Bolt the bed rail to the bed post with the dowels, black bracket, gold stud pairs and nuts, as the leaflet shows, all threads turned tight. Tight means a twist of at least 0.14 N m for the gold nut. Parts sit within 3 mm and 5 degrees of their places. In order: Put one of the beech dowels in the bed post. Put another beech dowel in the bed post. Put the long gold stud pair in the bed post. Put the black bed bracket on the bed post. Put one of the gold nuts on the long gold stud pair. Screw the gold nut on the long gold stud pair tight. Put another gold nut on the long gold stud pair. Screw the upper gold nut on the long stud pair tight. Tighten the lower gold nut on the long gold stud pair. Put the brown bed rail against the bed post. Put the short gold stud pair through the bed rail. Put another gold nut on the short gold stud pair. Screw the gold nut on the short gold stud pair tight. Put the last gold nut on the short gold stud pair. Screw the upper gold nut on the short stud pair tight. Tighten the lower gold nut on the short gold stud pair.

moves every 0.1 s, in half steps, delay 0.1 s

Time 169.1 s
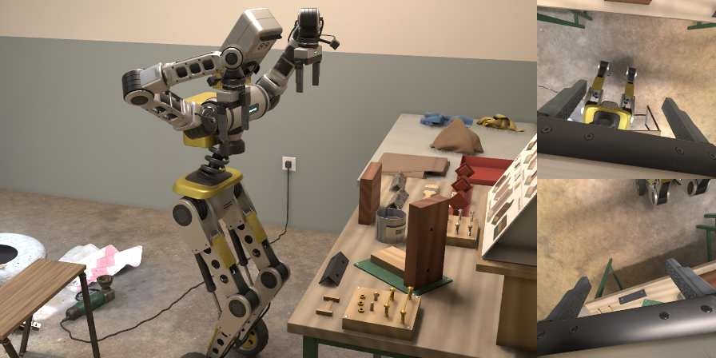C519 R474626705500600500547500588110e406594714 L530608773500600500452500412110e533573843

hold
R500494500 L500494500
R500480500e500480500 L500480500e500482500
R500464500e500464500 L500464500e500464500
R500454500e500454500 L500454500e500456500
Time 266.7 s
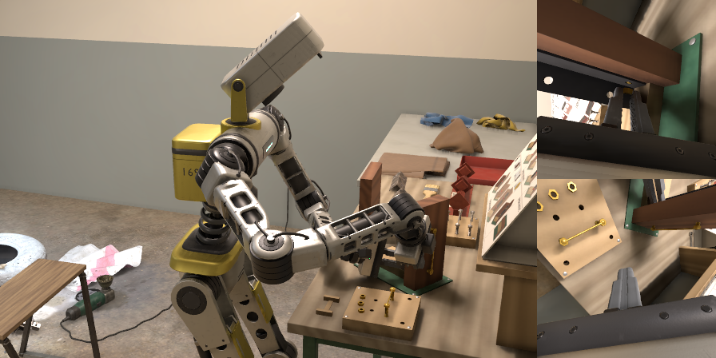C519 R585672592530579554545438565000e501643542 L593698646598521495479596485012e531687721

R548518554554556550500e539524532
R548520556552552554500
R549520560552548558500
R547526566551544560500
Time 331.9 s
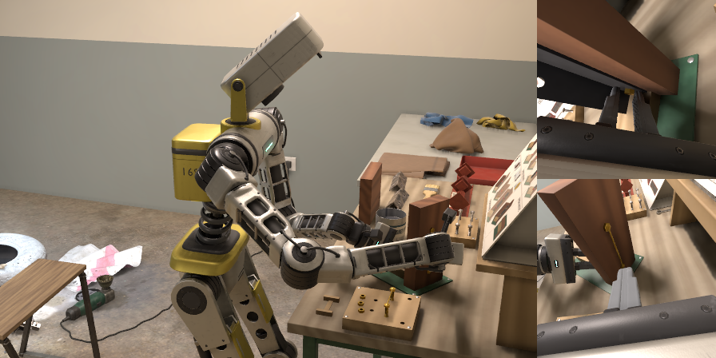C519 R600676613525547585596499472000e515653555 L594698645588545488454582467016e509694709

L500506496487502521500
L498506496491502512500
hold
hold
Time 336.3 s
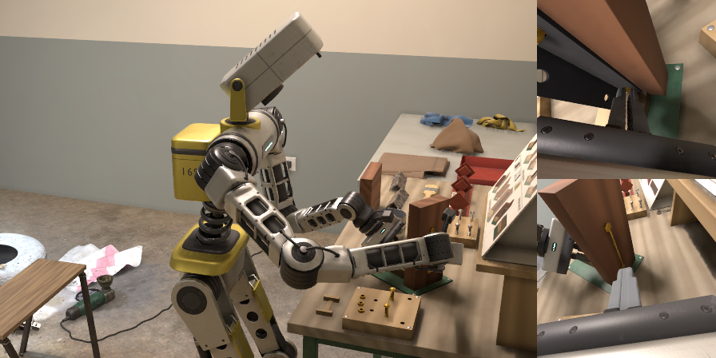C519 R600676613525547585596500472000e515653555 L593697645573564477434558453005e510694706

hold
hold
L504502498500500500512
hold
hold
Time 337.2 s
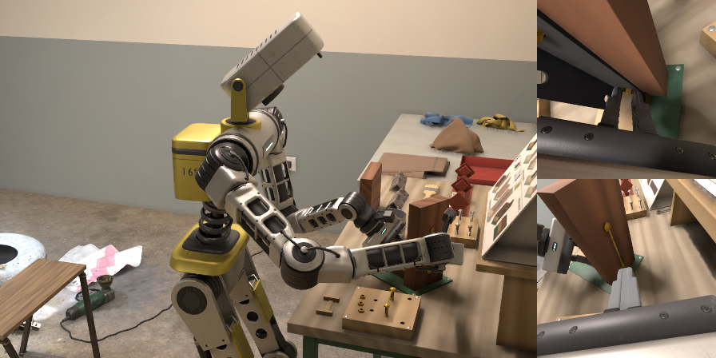C519 R600676613525547585596500472000e515653555 L593698644573565477434558452017e510694706

L506508498536500452500
L506508500542500442500
L506504500538500444500
L506504500525502465500
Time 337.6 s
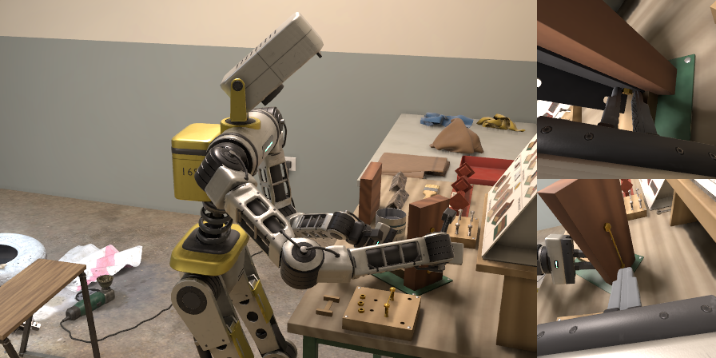C519 R600676613525547585596499472000e515653555 L594698644591541491458586470017e508694709

L506506500509502488490
L506506500502500498500
L506504500
hold
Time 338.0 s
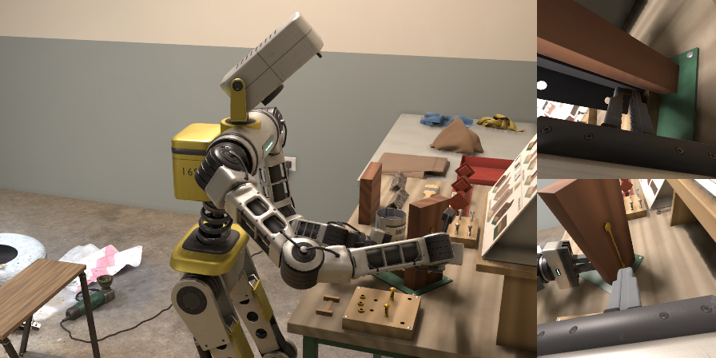C519 R600676613525547585596500472000e515653555 L594698644595532493468592477012e508694711

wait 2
L506504500515500481500
L508504500526500463500
L506504500521500471500
hold
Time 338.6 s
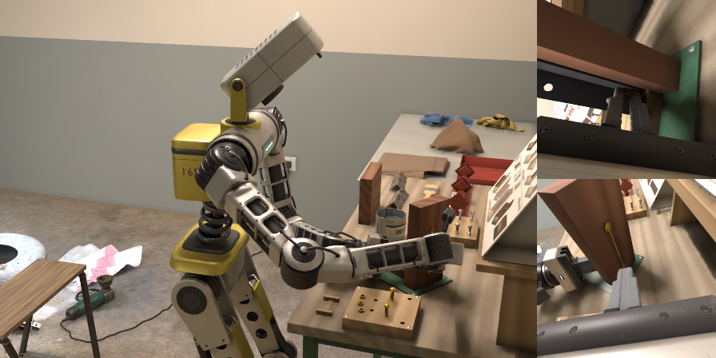C519 R600676613525547585596499472000e515653555 L594698644599516496484598487012e509694711

hold
hold
L506506500496500506500
L506506500489500518510
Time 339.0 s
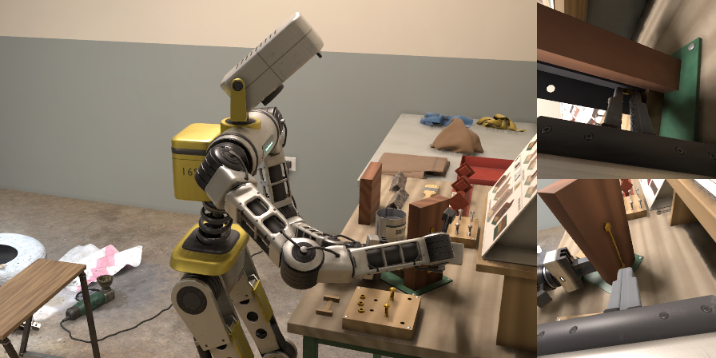C519 R600676613525547585596499472000e515653555 L594698644599515496484598488012e509694712

L506506500472500543505e504498492
L502510498457500566500e511498486
L500504494447500576500e515496475
L498504492445500580500
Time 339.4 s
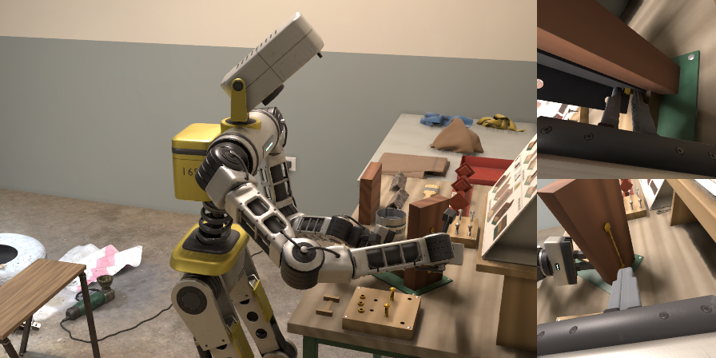C519 R600676613525547585596500472000e515653555 L595698645588546489453582467016e509694710

L502506496445500578500
L502506496449500572500
L502508496468500547500
L502506496487500519490
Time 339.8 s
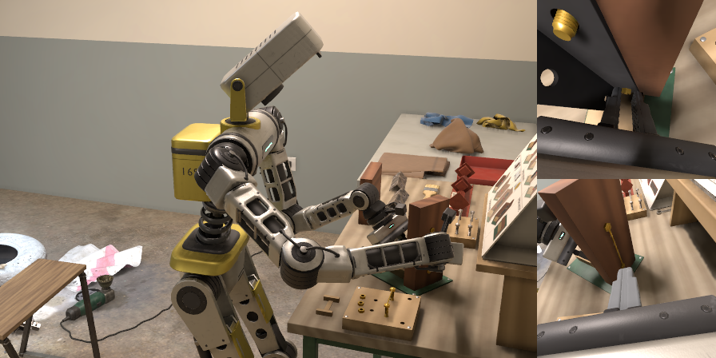C519 R600676613525547585596499472000e515653555 L594699644554576465422530445016e514692703

hold
hold
hold
L502506496504502496500
L504506498523500469500
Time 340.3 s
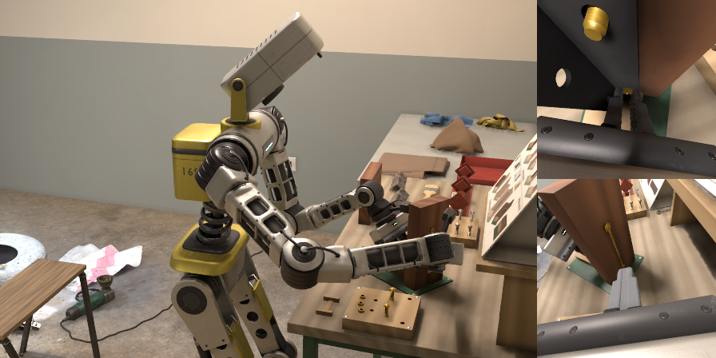C519 R600676613525547585596500472000e515653555 L594699644552577463421526444012e515692703

L504504498540500444500
L504504498532502455500
hold
hold
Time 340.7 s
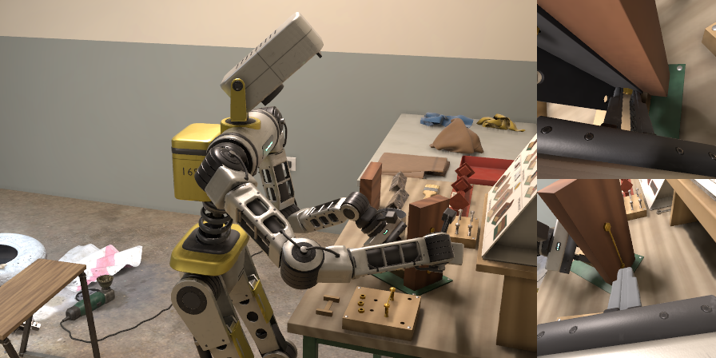C519 R600676613525547585596500472000e515653555 L594699645572566477433557452012e512693706

hold
L506506498527502465500
L506504498547502434500
L504504496536504448500
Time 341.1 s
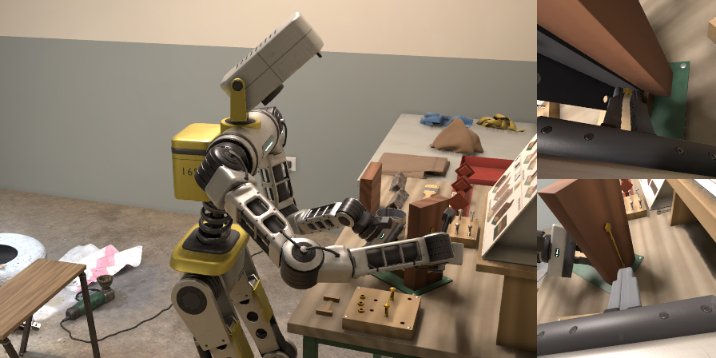C519 R600676613525547585596499472000e515653555 L594699645582555485444572459013e511694707

L504506496515504481500
L514514503
hold
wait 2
L504502500500500500500
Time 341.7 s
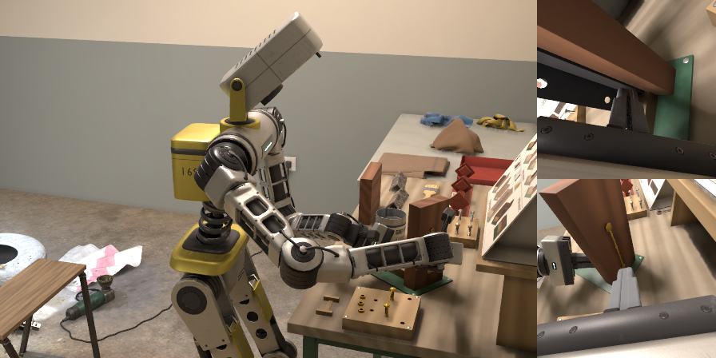C519 R599676613525547585596499472000e515653555 L593697644590542489457585469004e508694710

hold
L504502500
hold
hold
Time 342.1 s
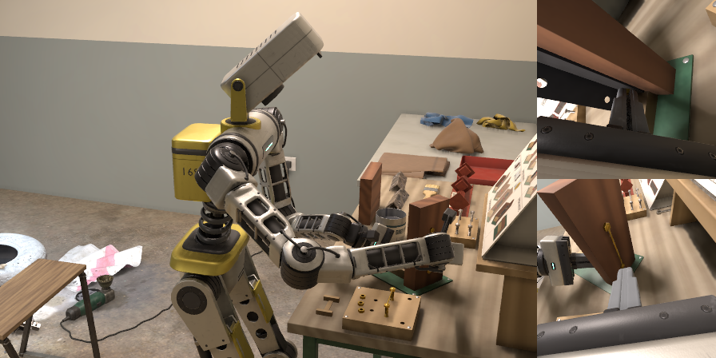C519 R600676613525547585596500472000e515653555 L593697644590542489457585469003e508694710

L500500500
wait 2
L502500500
L502500500500500500513
hold
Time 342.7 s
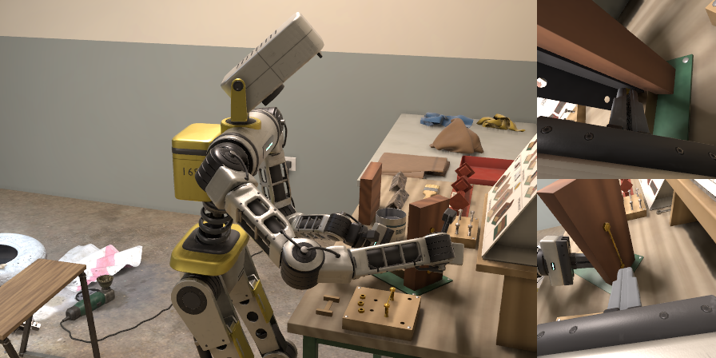C519 R600676613525547585596500472000e515653555 L593697644590542489457585469003e508694710

hold
hold
L500502500498500504500
L504506500485498525500
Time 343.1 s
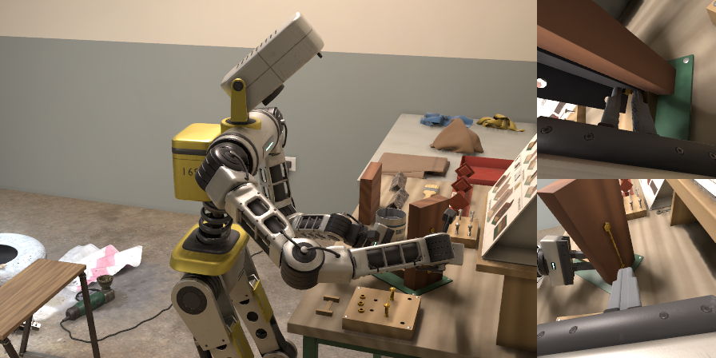C519 R600676613525547585596500472000e515653555 L593697644590542489456584469016e508694710

L508508500470498547500
L506508500462500558500
L504508498462500554500
L502504496475500533500
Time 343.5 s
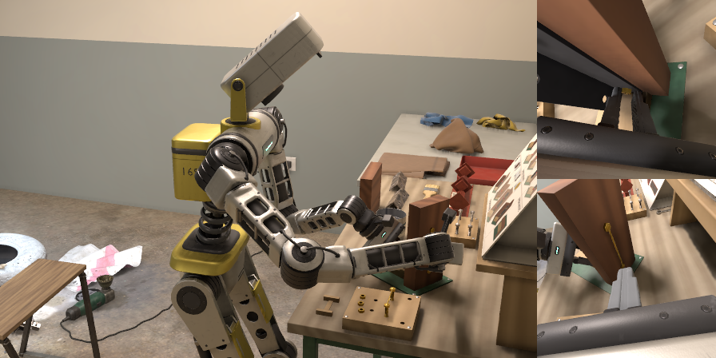C519 R600676613525547585596500472000e515653555 L594699644572566477433557452016e510694706

L502504496493500512491
L504504498
hold
hold
L504506498525500465500
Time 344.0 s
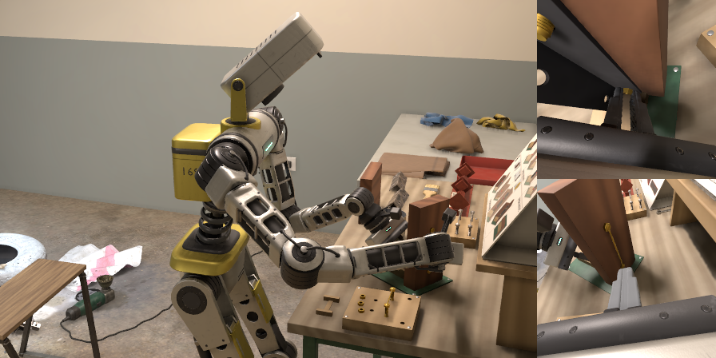C519 R600676613525547585596500472000e515653555 L594699645565571473428547449012e512693704

L504504498543502436500
L504502496536504450500
L502504496515504481500
hold
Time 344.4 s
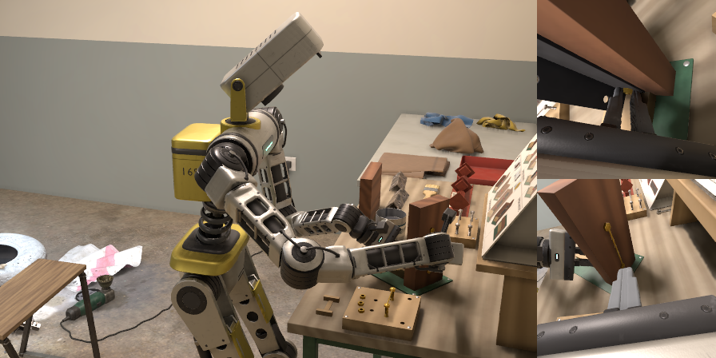C519 R600676613525547585596500472000e515653555 L594699645584553486446575461012e509694708

hold
L500500500500500500500
hold
hold
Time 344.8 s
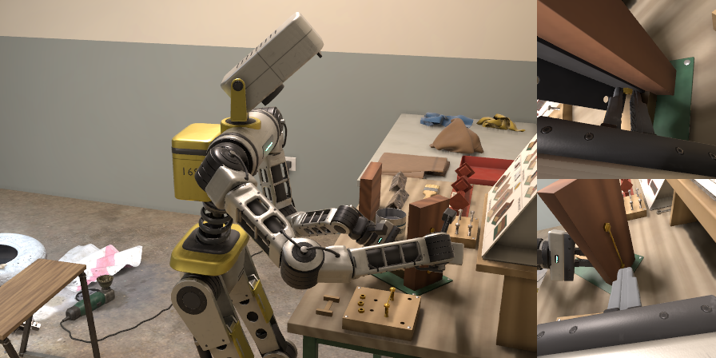C519 R600676613525547585596500472000e515653555 L594699645584553486446575461012e509694708

hold
L502500498502500498510
L502500498502500498506
hold
L502502500
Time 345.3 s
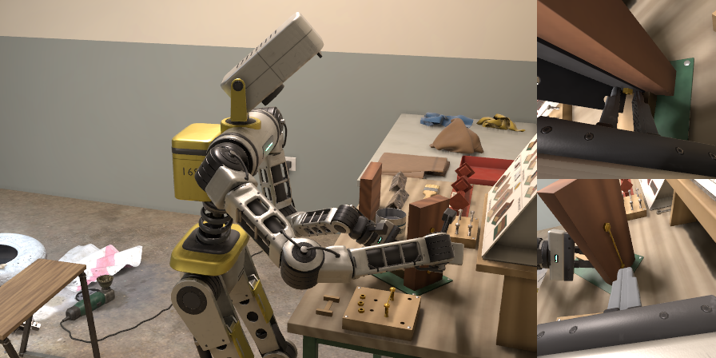C519 R600676613525547585596500472000e515653555 L594698645584553487447575461018e509694707

hold
L498502502502502498500
L492500504
L480494509e497502520
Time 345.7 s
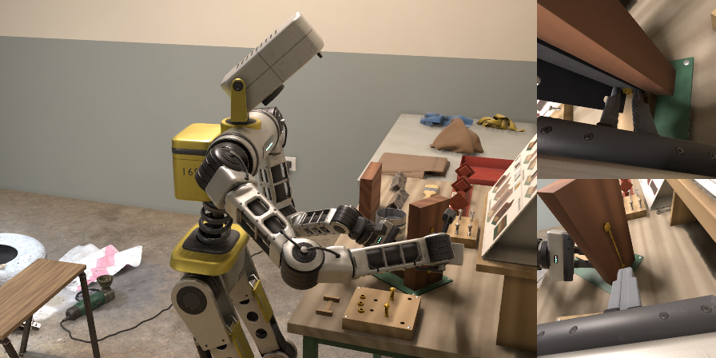C519 R600676612525547585596500472000e515653555 L594698645584552486447576462018e509694708

L469486513e493502524
L469482513
L472482509
L484488505
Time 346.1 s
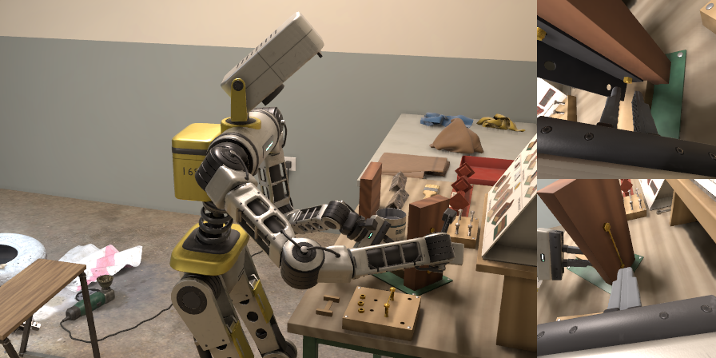C519 R600676613525547585596500472000e515653556 L588695647584552486447576462018e507694712

L494496502
hold
hold
R481494483494502500524 L485496487514514497503
R462486462486504503500 L471494471530528497500
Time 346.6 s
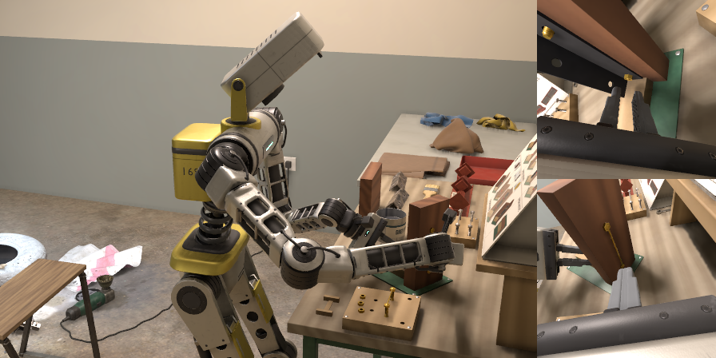C519 R600676613525547585596500472000e515653556 L586694648584552486447576462018e506695712

R439478436474508503500 L456488458544542494500
R425474421462512504500 L448486450556552492500
R416470411454514506500 L446484450562558487500
R414470410450516508500 L448484452561560485500
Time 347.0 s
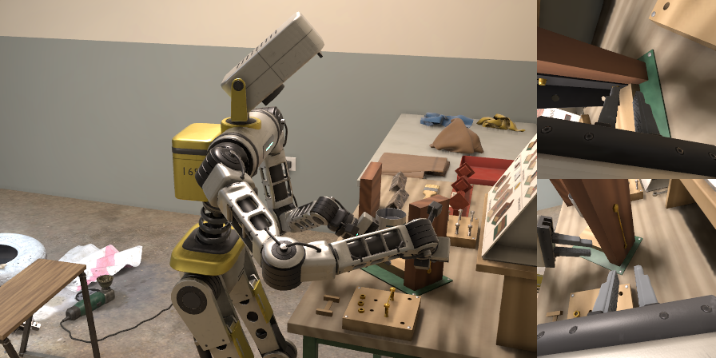C519 R588672600529562573594495467024e503646544 L578692639581554478445584503021e511694712

R414470408446518508500 L452486456559562484500
R414470406444518508500 L454486458557562482500
R414468405444516508500 L456488460555562480500
R414466406446516508500 L458490462555564478500
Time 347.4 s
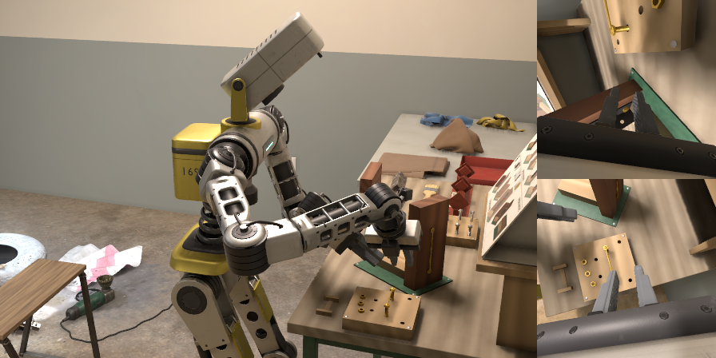C519 R570666580533586540590485458024e486633534 L567689629576556467471574560021e521691712

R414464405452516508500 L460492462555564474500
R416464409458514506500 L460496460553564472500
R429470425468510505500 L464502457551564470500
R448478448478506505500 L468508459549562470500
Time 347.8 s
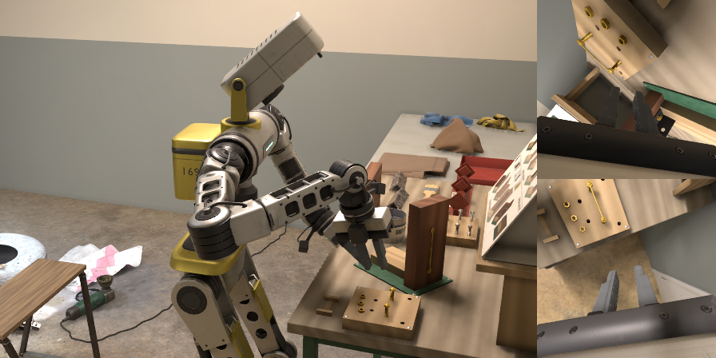C519 R552658560532595503585473456024e470624531 L558687621569558457518544588021e533685709

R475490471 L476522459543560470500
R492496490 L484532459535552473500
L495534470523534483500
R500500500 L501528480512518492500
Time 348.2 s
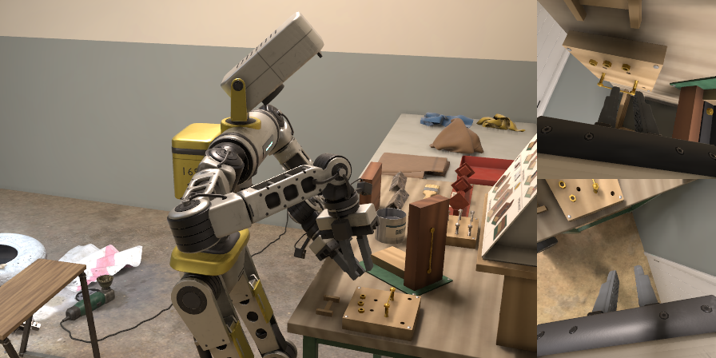C519 R545655553530595493585470456024e464621532 L553692612561560448561506579021e543678706

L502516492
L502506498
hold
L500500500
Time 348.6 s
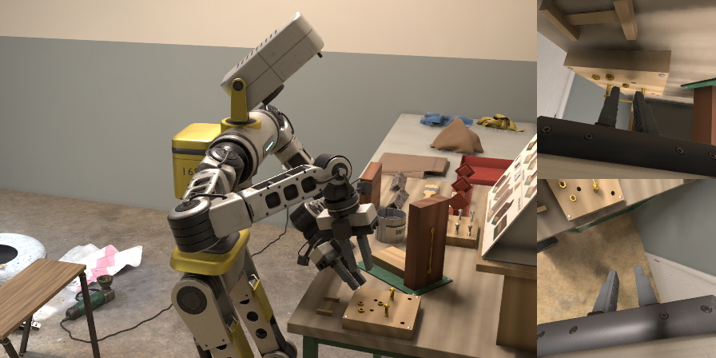C519 R545655553530595493585471456024e464621532 L553695609559560446567499574021e544677706

hold
L502498498502500502500
L517490485511494514500
L535482471521488527500
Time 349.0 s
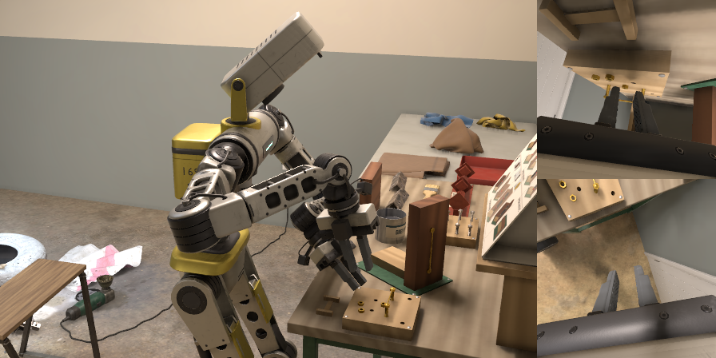C519 R545655553530595493585471456024e464621532 L554695609558562448567500574021e544677706

L544484458532484541500
L546490456538482548500
L535502467530486541500
L519516481517492523500
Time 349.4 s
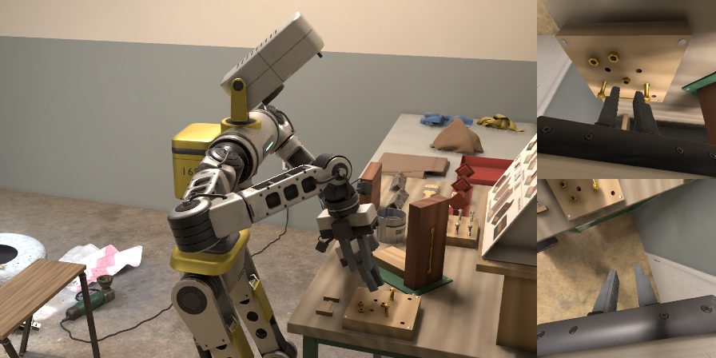C519 R545655553530595493585471456024e464621532 L563692600541587471558501582021e546669687

L510518494508496510500
L504508498502498502500
hold
hold
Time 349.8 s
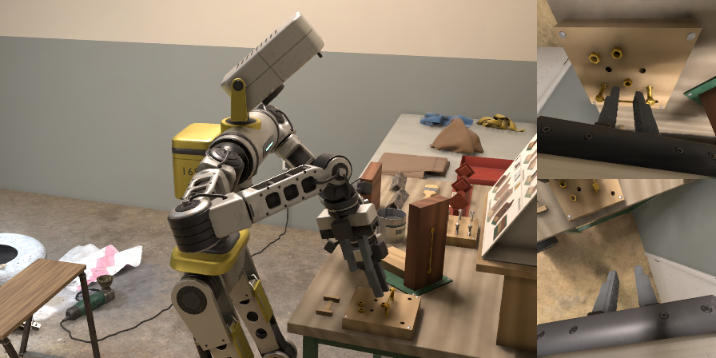C519 R545655553530595493585471456024e464621532 L565695599535591477555500583021e546665681

L502508500500502500500
L504518500500504498500
L504526500500504498500
L504528498500504500500
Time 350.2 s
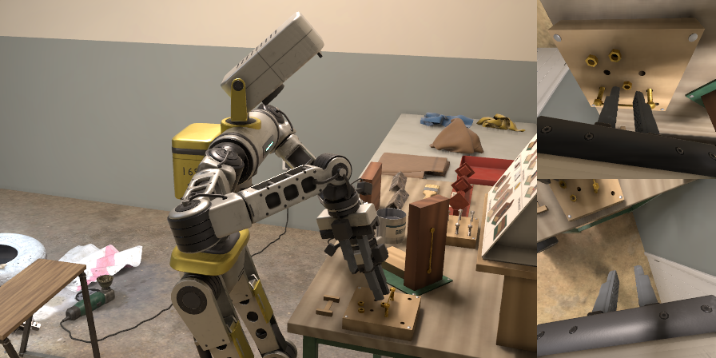C519 R545655553530595493585471456024e464621532 L566698599535591476557500582021e546666682

L504522498
L504514498
hold
L500502500
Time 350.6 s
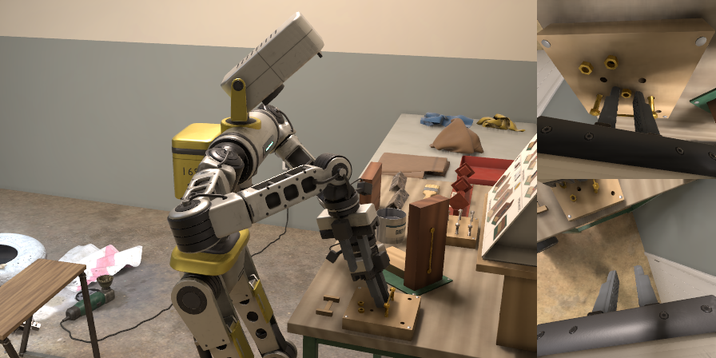C519 R545655553530595493585471456024e464621532 L566702598535591476558500582021e545667682

L498500500498500500487
hold
hold
hold
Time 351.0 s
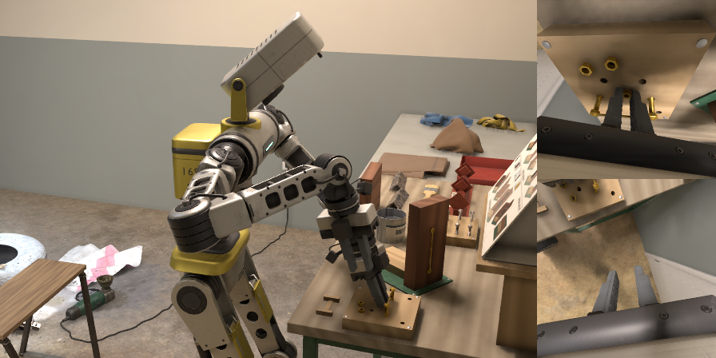C519 R545655553530595493585471456024e464621532 L566702598535590475558500582012e545667683

L502500500500500500496
hold
L500500500
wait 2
L496484504498498498500
L490466510496492498500
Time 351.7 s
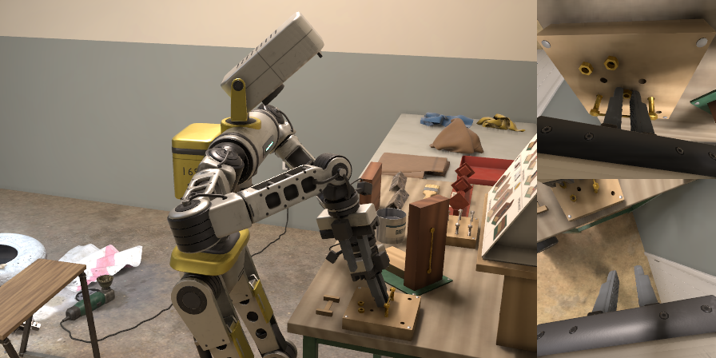C519 R545655553530595493585471456024e464621532 L566702598535590475558500582012e545667683

L481440527486478499500e499514516
L470422545474464497500e493526530
L469418567462450496500e488538545
R500500500498500500500 L475426581454442496500e480544553
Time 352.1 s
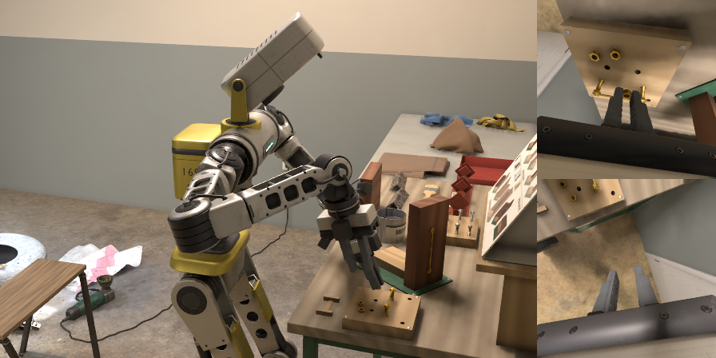C519 R545655553530595493585471456024e464622532 L562690604540587471545509589012e545670687

R500500500 L488438587448438500500e473548561
L500448584442440502500e465546566
L511460582438442503500
L519468577436444503500
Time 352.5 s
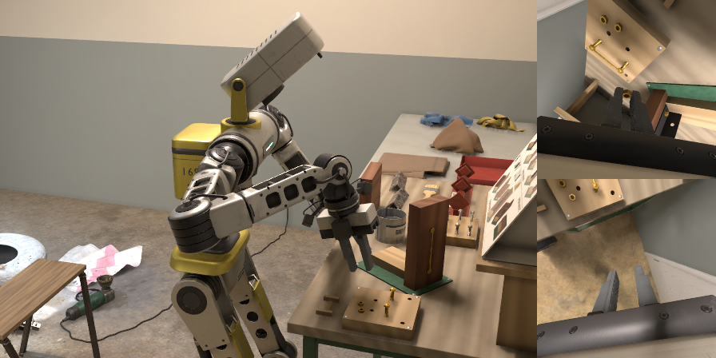C519 R545655553530595493585470456024e464622532 L559676622556573460506544590012e539680700

L531476571432448505500
L541482566428452507500
L551488564426458509500
L559492562426462509500
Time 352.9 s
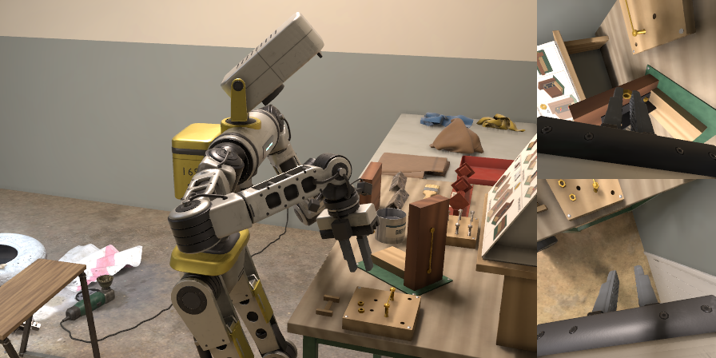C519 R545655553530595493585470456024e464622532 L565670637570553453474581553012e528688718

L568496557424468509500
L576496547424472509500
L581498525436478509500
L578502499452486506500
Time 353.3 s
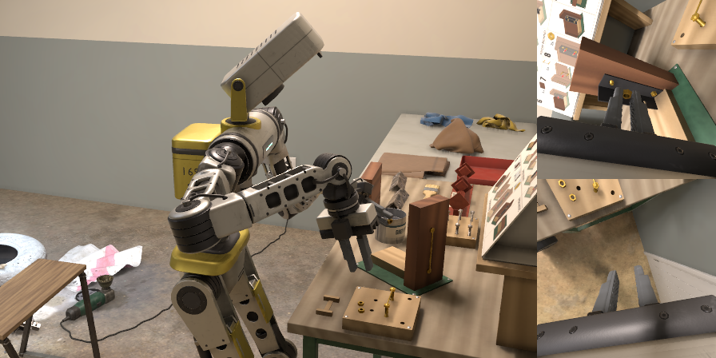C519 R545655553530595493585470456024e464622532 L579669649580530448461592494012e513690735

L557502482472492503500
L533500477
L513500483498500500500
hold
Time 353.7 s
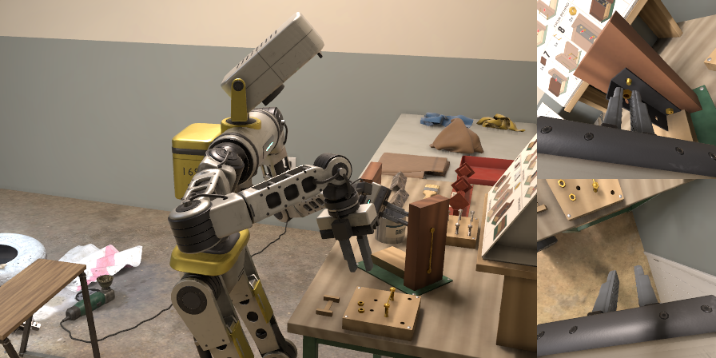C519 R545655553530595493585470456024e464622532 L592669648583520448460587471012e512692731

hold
hold
L502500496502498502500
L506500492
